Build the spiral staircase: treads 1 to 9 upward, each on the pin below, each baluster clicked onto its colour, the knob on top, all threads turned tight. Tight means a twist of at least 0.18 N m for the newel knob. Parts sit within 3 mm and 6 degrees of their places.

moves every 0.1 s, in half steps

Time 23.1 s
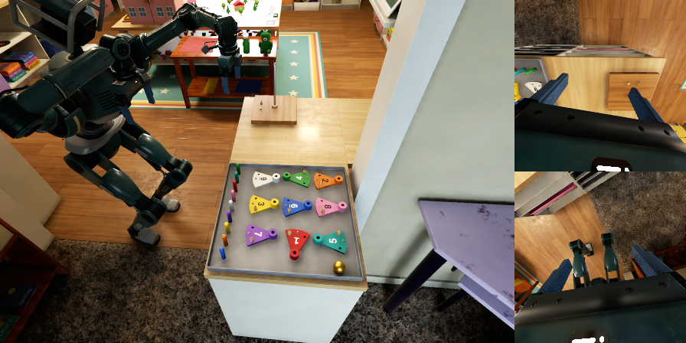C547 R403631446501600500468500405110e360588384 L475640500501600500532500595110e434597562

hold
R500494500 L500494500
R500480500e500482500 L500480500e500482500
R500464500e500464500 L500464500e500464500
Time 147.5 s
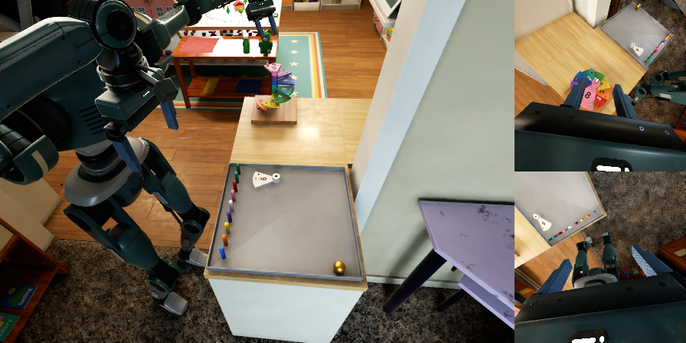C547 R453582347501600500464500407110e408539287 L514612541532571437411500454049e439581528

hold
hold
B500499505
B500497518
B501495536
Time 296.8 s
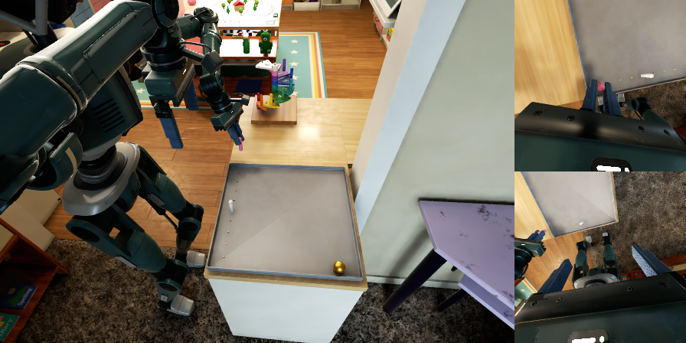C547 R465582361501600500489500401110e436539292 L485654433533593483455500411013e456587512

L527474607500464500500e421476561
L526474605500464500500
L526474605500462500500
L526474605503462500500
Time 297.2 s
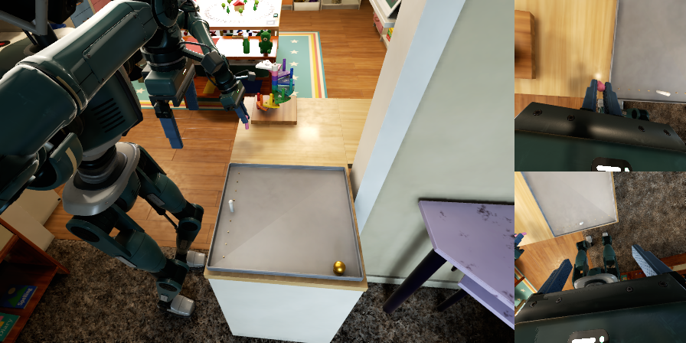C547 R465582361501600500489500401110e436539292 L491649456537593492481499402013e439583524

L526474605503464500500
L526474605500464500500
L526472605500464500500
L526472605502464499500
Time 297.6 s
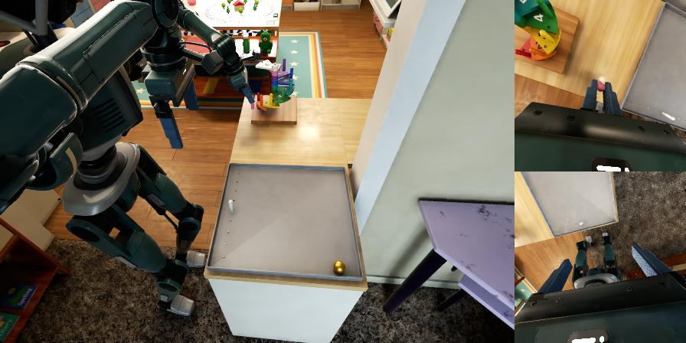C547 R465582361501600500489500401110e436539292 L496643479537593502508499400013e425580530

L526474605502464499500
L524474607501464502500
L524474607501462502500
L526474605502462499500
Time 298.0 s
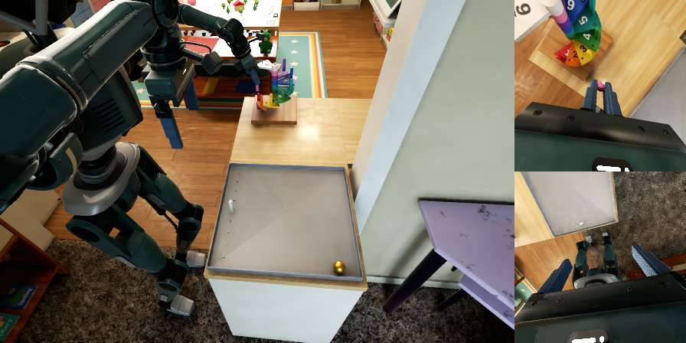C547 R465582361501600500489500401110e436539292 L501638499535593511531500405013e417580531

L526472605502464499500
L523472605502464499500
L523474605500464500500
L526474605500464500500
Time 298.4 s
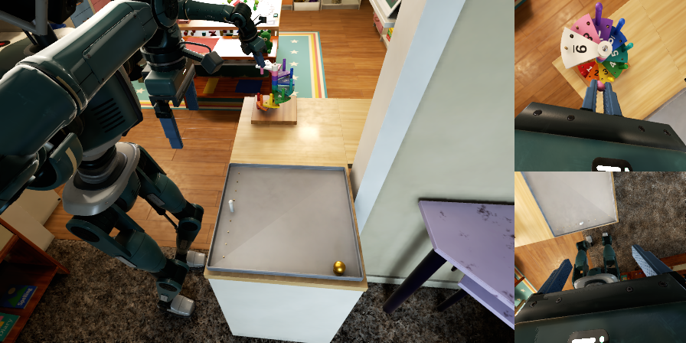C547 R465582361501600500489500401110e436539292 L506631524530593521559499419013e416579532

L527478604503464500500
L535490598503464500500
L544502589502466499500
Re500502500 L541508569502472499500e552494486
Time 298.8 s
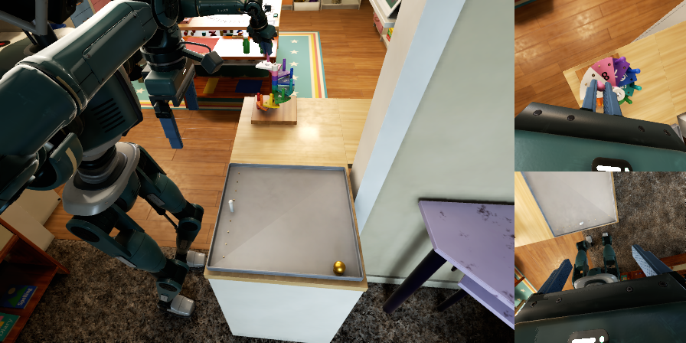C547 R465582361501600500489500401110e436539292 L514630545523593528577500437013e424579530

L531508545502482499500
L518500521502490499500
hold
hold
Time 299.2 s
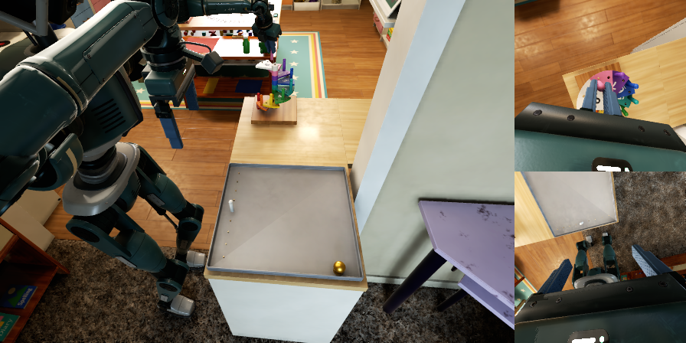C547 R465582361501600500489500401110e436539292 L517630549522593530581500442013e430578528

hold
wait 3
L504508505
L506518508
L507524510
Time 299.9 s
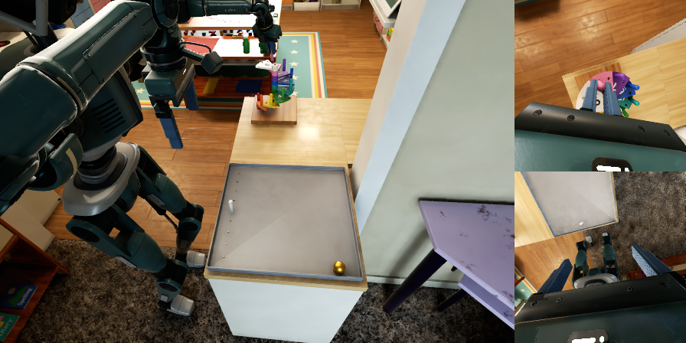C547 R465582361501600500489500401110e436539292 L518632550522593530581500442013e431579528

L506524511
L503522508
L501518502
L502512499
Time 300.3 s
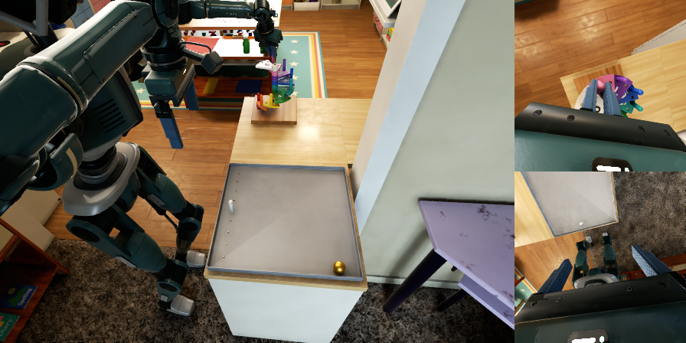C547 R465582361501600500489500401110e436539292 L518637551522593530581500442013e432579527

L500510500
hold
hold
hold
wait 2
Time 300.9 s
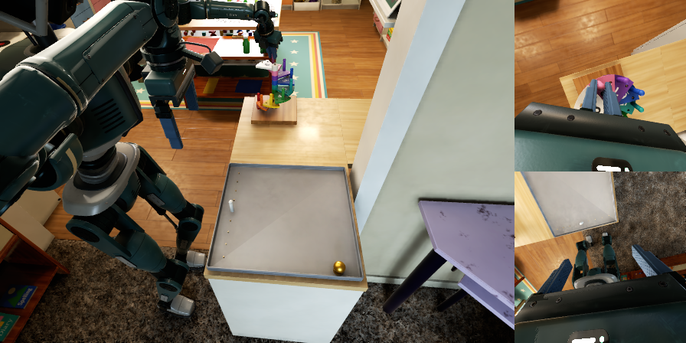C547 R465582361501600500489500401110e436539292 L518638551522593530581500442013e432579527

L500502500500500500510
hold
hold
hold
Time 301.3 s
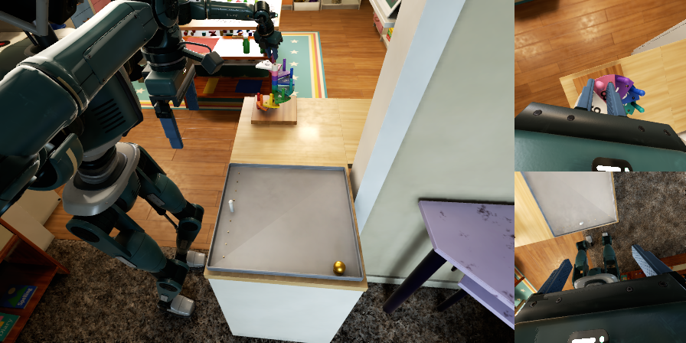C547 R465582361501600500489500401110e436539292 L518638551522593530581500442023e432580528

hold
hold
hold
hold
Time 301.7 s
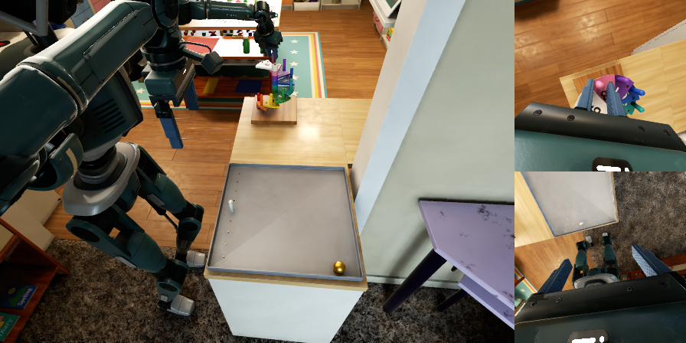C547 R465582361501600500489500401110e436539292 L518638551522593530581500442023e432580528

L500494500
L499486498
L498476497
L498470497
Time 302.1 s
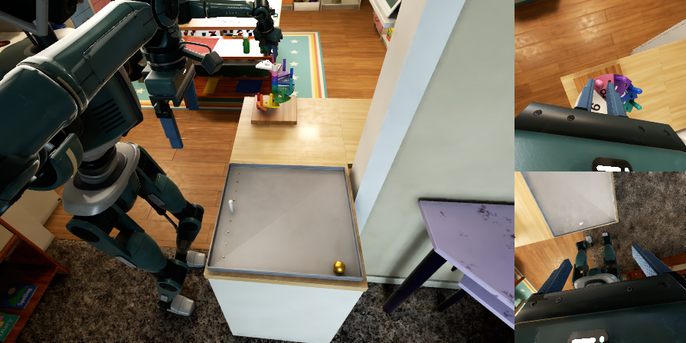C547 R465582361501600500489500401110e436539292 L518634550522593530581500442023e431579528

L499474498
L500482500
L500492500
hold
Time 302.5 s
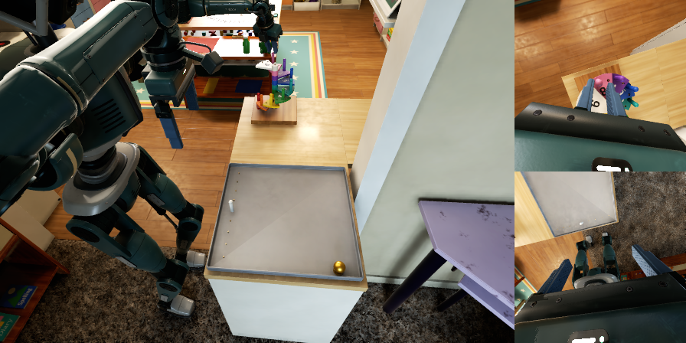C547 R465582361501600500489500401110e436539292 L518631550522593530581500442023e431579528

hold
L500500500500500500478
hold
hold
hold
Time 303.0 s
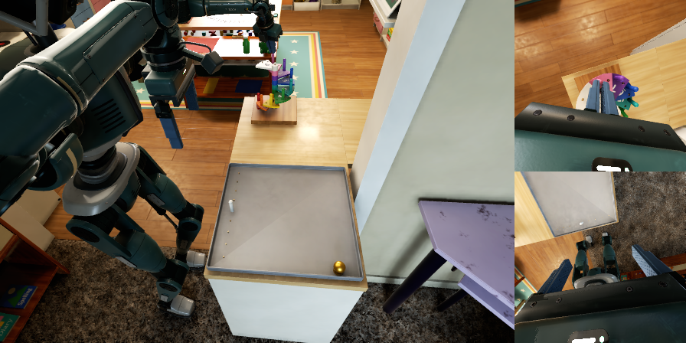C547 R465582361501600500489500401110e436539292 L518631550522593530581500442000e431579528

hold
hold
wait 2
L500506500
L498510501
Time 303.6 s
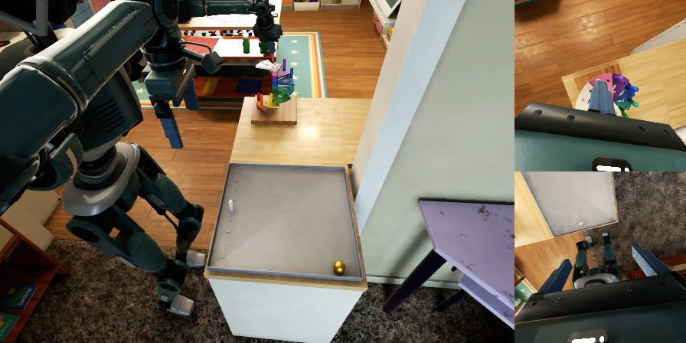C547 R465582361501600500489500401110e436539292 L518632550522593530581500442000e431579528

L497516500
L499518498
L500520500
L501526502
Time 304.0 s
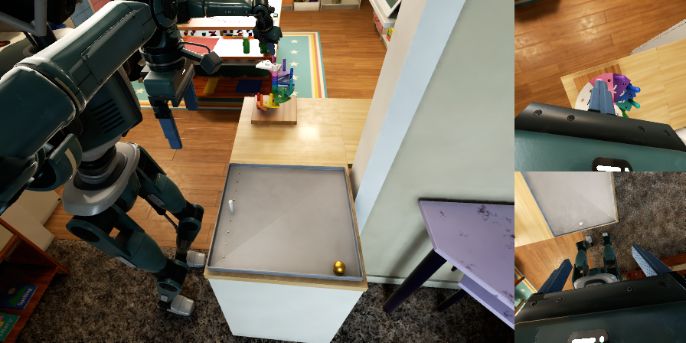C547 R465582360501600500489500401110e436539292 L518633550523592531581499442000e431579528

L500530503
L498534501498500504500
L498534501
hold
hold
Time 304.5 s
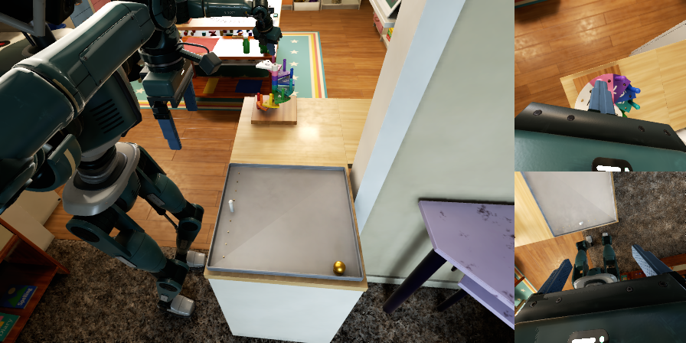C547 R465582360501600500489500401110e436539292 L518633550524592532581499442000e431579528

L498520501
L498506501
L500494500
L500484500497500502522
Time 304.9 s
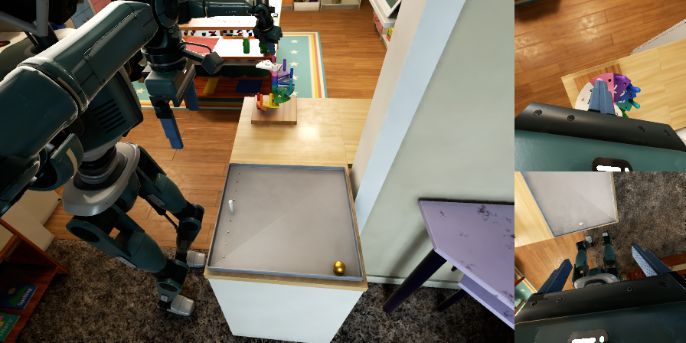C547 R465582361501600500489500401110e436539292 L518633550522593530581500442000e431579528

hold
L500492500500500500500
hold
hold
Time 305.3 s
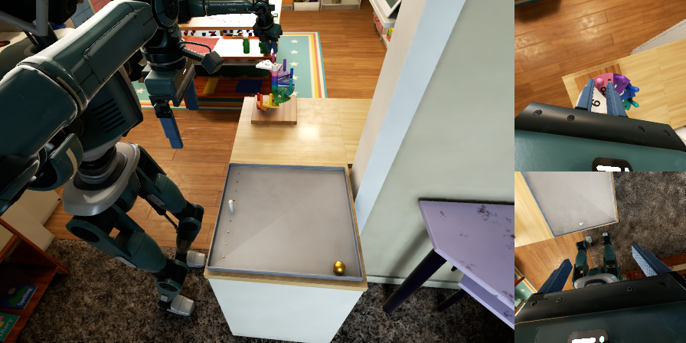C547 R465582361501600500489500401110e436539292 L518631550522593530581500442022e431579528

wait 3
L500508500
L501516502
L501526502
L501532502
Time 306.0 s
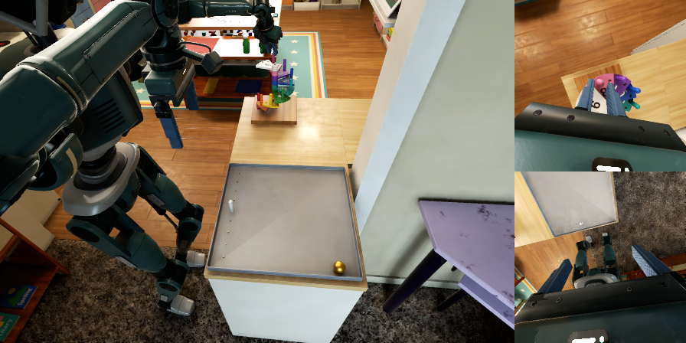C547 R465582361501600500489500401110e436539292 L518634550522593530581500442022e431579528

L501526502
L501516502
L500508500
hold
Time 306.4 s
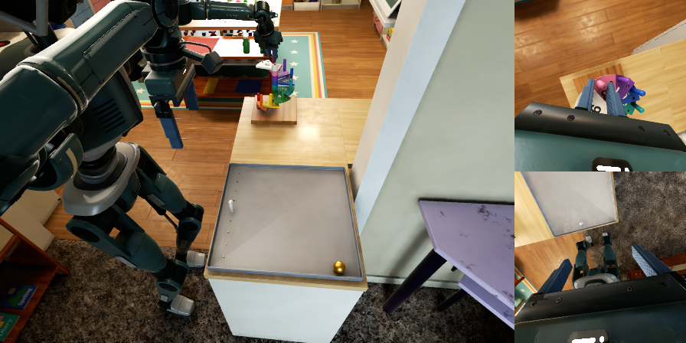C547 R465582361501600500489500401110e436539292 L518638551522593530581500442022e432580528

hold
L500500500500500500478
hold
hold
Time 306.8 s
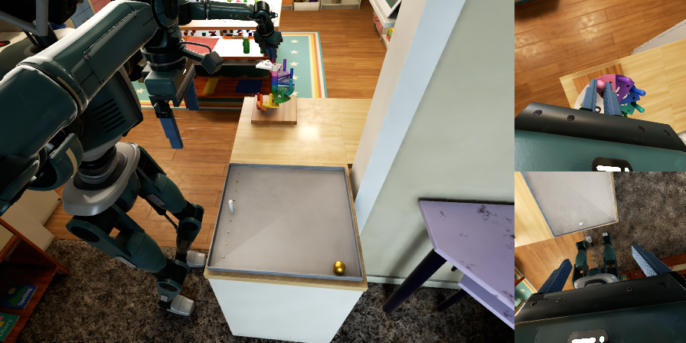C547 R465582361501600500489500401110e436539292 L518638551522593530581500442013e432580528

hold
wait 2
L500498500
L500496500
L500494500
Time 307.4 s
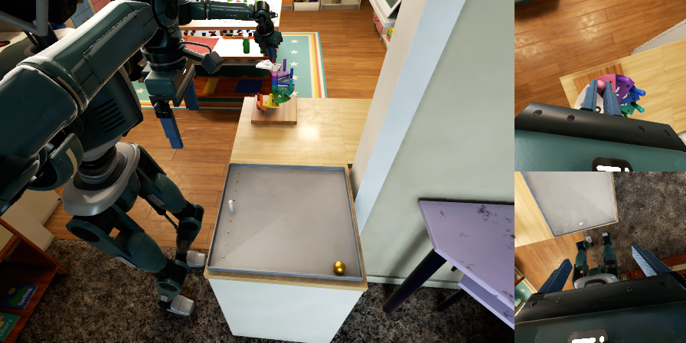C547 R465582361501600500489500401110e436539292 L518638551522593530581500442012e432580528

hold
L500498500
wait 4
L497500500
L496502501
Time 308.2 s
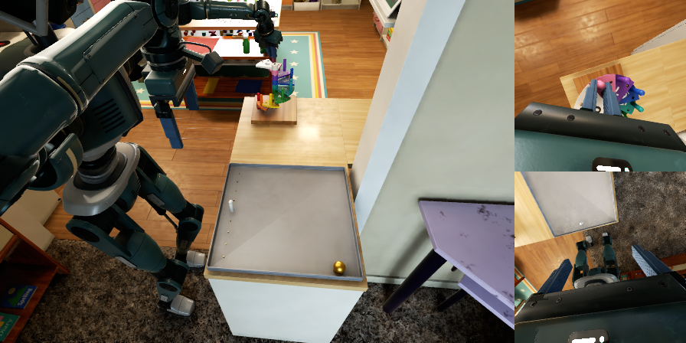C547 R465582361501600500489500401110e436539292 L518637551522593530581500442012e431580528

L496504501
L497504500
hold
L500502500500500500510
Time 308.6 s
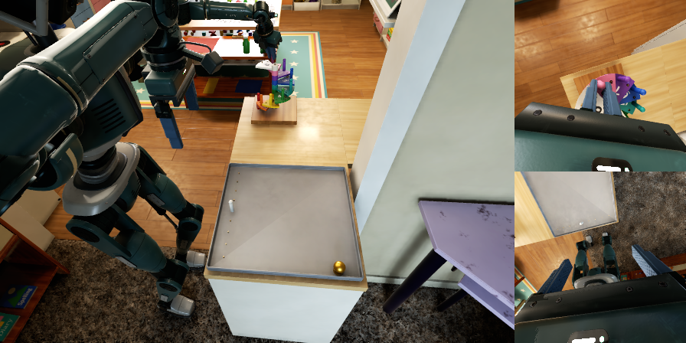C547 R465582361501600500489500401110e436539292 L518638551522593530581500442012e431580528

L500500500500500500509
hold
L500500500
hold
hold
